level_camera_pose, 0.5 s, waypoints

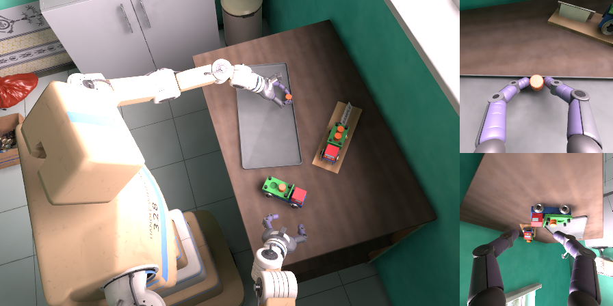R 95 1114 307, 29 71 64, -91 0 42, 60, tips 0 -39 147, 0 38 147. L 135 1229 815, 72 69 9, 12 0 -99, 22, tips 0 20 146, 0 -19 147. Base. Camera 1257, -6 90 43, 100 6 0
R524779327529571564409500542060t500500500i500500500 L534807454572569509512500401022t500500500i500500500 B500500500

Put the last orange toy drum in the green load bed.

L534807454572569509512500401002t500483494i500524490
